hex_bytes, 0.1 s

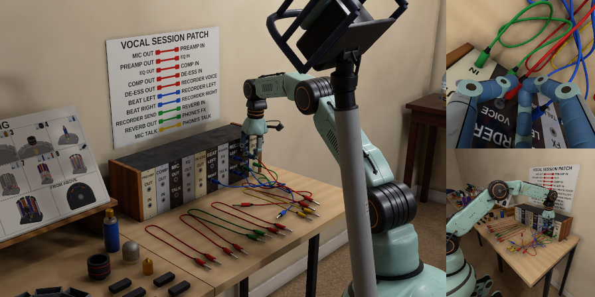R 109 673 1815, -3 100 4, -60 1 -80, 5, tips 0 -12 145, 6 7 144, -4 9 143. Base. Camera 782, 0 33 94, 100 0 0

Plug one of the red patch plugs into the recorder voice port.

8017FF805800800800D388008008008008008007E880180C800800800
